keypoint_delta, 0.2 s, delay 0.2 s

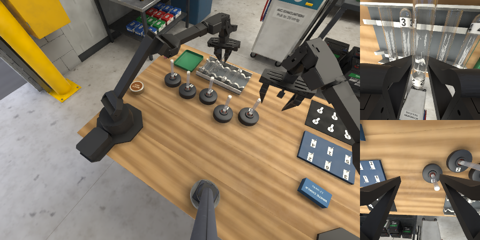R 324 454 338, 4 100 -7, -84 7 53, 66. L 222 563 693, 21 97 -6, -81 21 54, 20. Camera 1503, 0 86 51, 100 0 0

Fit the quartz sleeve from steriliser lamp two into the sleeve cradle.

R500500500500500500500500500 L508515506506499499498501504
